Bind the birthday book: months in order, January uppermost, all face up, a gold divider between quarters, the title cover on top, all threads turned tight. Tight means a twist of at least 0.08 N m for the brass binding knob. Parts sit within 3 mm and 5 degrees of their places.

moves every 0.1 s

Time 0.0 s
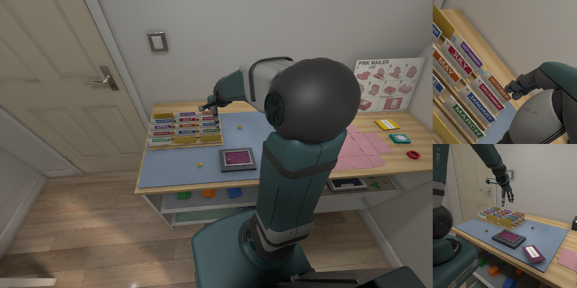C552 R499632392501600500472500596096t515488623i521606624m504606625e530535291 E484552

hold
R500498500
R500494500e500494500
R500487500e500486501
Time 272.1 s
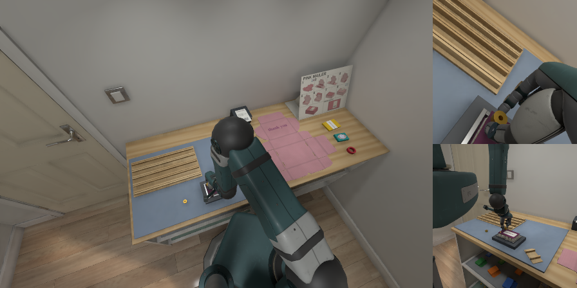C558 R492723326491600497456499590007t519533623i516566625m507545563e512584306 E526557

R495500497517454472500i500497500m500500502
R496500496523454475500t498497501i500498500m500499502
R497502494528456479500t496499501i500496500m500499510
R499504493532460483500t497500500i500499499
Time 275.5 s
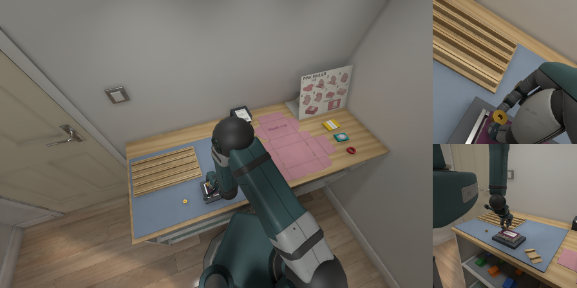C558 R492723326483598494467500594006t516535622i517566625m507545563e512584307 E526557

R496499500509469480500t496498500i499498500m500500501
R496499499511469482500t499497501m500499502
R496500498512470483500
R497501496514470485500t501498501
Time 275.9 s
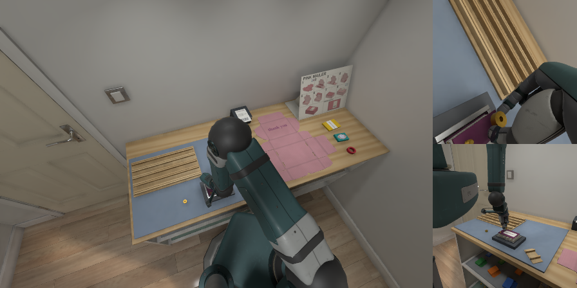C558 R492723326510599510428500570008t514532623i516564625m507544564e510582304 E526557

R498501495517470486500t501498500m500500502
R499501495521470487500i500501500
R500502495522472488500t501502501i500497500m499499509
R500502497515483493500t500501501i499501500
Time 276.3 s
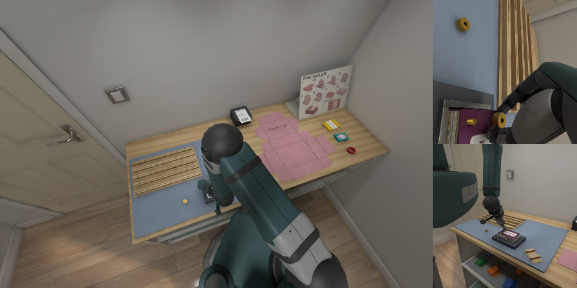C558 R491723326516588544406500534008t515532624i516564625m506543570e506586303 E526557

Rt500502501
Rt500503500
Rt501501500i500497500
Rt502507498i502490498m500500498
Rt503512496i503484496m500500497
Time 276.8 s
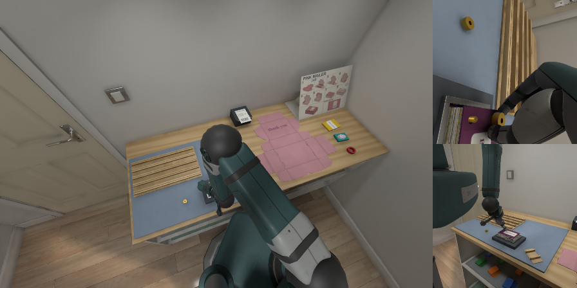C558 R491723326516587547405500532006t514533624i515565626m506543573e505587303 E526557

Rt503514496i503484495
R500501499498502501500t502513496i502485495m500500497
R500501501490511504500m501500497
R500500503481521509500
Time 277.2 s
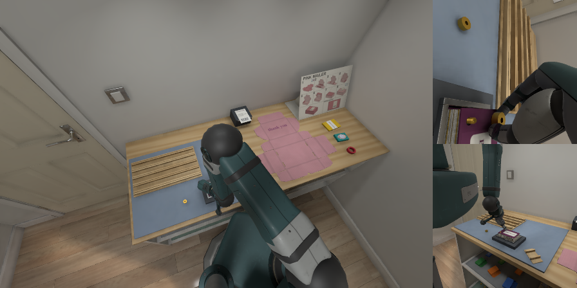C558 R492723326516590540408499539003t514535623i515563625m506543570e506586303 E526557

R500500504480526511500m500500497
R501500503482527512500
R502500502484528513500m500500497
R502501502486528514500
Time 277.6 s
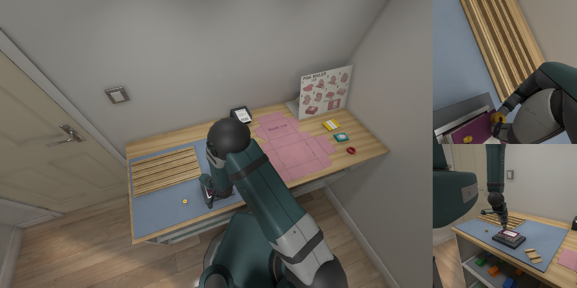C558 R492723326509599509430500571000t514538623i516560624m506544567e510582304 E526557

R503501502489527515500t503511497i502487496m500500497
R504501501490527516500
R505501501492527517500m500501498
R505501500493527519500t503512496i502486495
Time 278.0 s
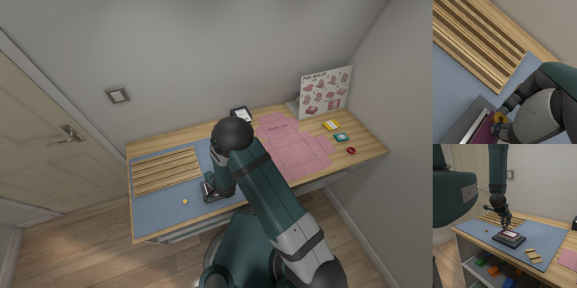C558 R492723326485599494464500593000t513538623i516560625m507544564e512583306 E526557

R506502499495527521500m500501499
R506503499497525522500
R505502499498516514500t505512496
hold
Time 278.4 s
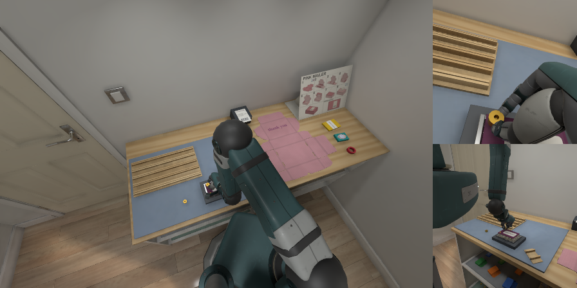C558 R492723326457590499497500600000t513540623i516558624m507545563e512590309 E526557

hold
R500501499500500500500
hold
Ri502491497
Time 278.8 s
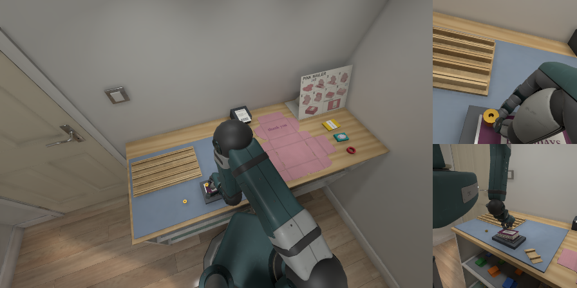C558 R492723326456590499499500600000t514544621i517554623m507545563e512590309 E526557

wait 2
Rt502504499i501493498
Rt502497501i500499500m500500503
R497502500t501488503i499507502m500497506
Rt501485503i498511502m500501508
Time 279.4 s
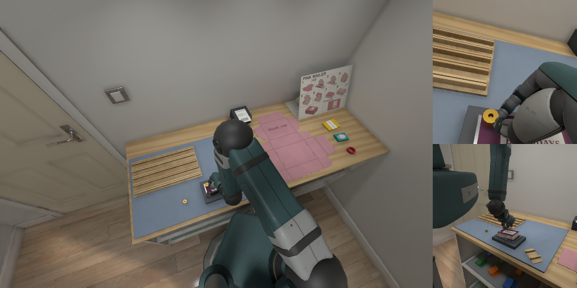C558 R493723326456590499499501600000t514544621i517553623m507544565e512590309 E526557

Rt501482503i498513502m500501506
Rt501483503i498513502m500501504
Rt501487502i499509501m499500502
Ri500501501m499499503
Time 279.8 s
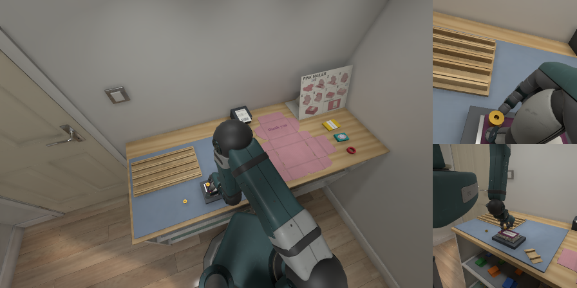C558 R492723326456590499498501600014t516528624i515568625m507544572e513590309 E526557

Rt500490501i500501500
R501501500t499494500
Rt499497500m500500501
Rt499500500
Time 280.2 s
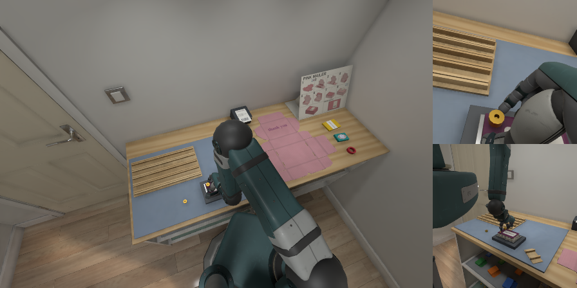C558 R492723326456590499498501600021t516521625i516569626m506544574e512590309 E526557

Rt498502500
Rt498503500
Rt498503500
Rt498503499i500498500
Rt499508499i501493499m500500499
Rt500514497i502488497m500500497
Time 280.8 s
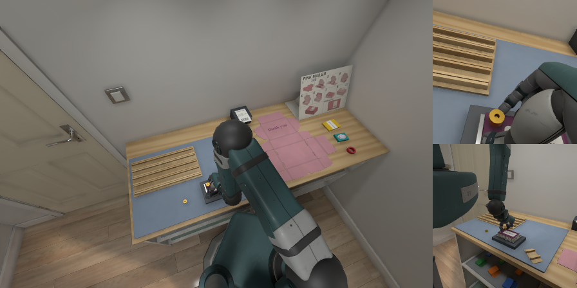C558 R492723326456590498498501600017t517523624i515567625m506544574e512590309 E526557

Rt500517496i502485496
R498500501502493494500m500500497
R495498501503479482500t498508498i501490497m500500497
R493497502505469474500t498504499i500494498m499500497
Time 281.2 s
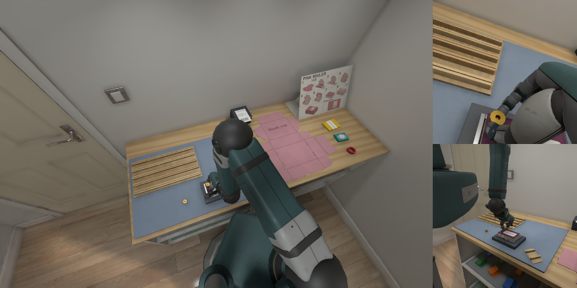C558 R492723326468595495484500599002t518535622i516560624m507544571e512586308 E526557

R494498500508466475500t498499501i500498500m500500497
R495499499511465478500t499497501i500501501m500500497
R495500497513465480500t498493502i499504502
R495502496515466481500t497496501m499500501
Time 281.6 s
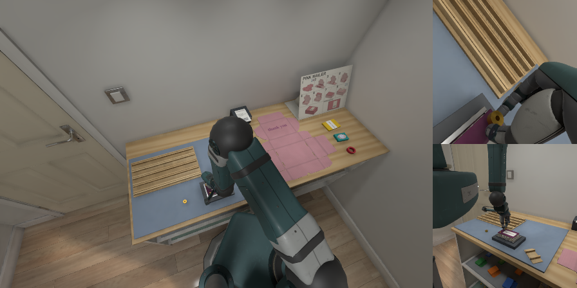C558 R491722327504600504437499578007t517532623i516563625m507544567e510582304 E526557

R496501495518466483500i499500500m500500503
R498502495517472487500t499503500i501495499m500500504
R500502498509486494500t500508498i502489497m500500502
Rt500513496i502484495m500500498
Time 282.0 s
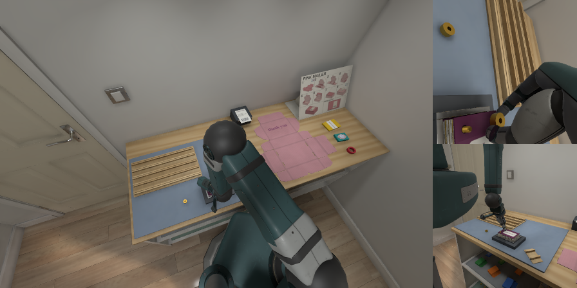C558 R491722326516594529412500548007t516532624i516563625m507544570e507583303 E526557

R500501500500500500500t501513496i502484495
R500501500498504502500m500500497
R500500501493511505500m500500497
R501500502489517508500m500500497
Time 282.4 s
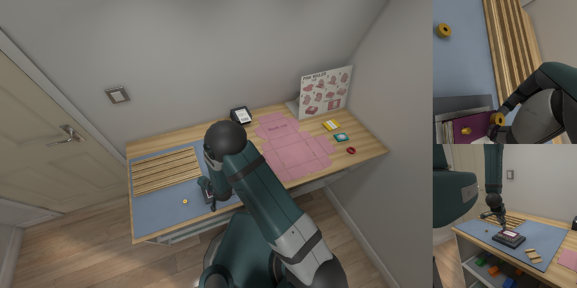C558 R491722326515596524416500554005t515533623i515562625m507544567e508583303 E526557

R501500502488520509500t501510497i502488496m500500497
R502500502489520510500t502512496i502486495m500500497
R502501502491520510500t503511497i502488496m500501498
R503501501492519510500t504509498i502490497m500501498
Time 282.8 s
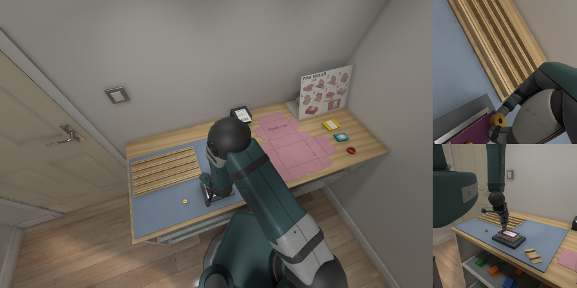C558 R491723326505600505435500576005t513533623i516561625m507544563e510582304 E526557

R503501501493519510500t505511497i502489496
R503501501493519511500t506513497i502487496
R504501501494520512500t506513496
R504501501495519513500t502511497i501488496
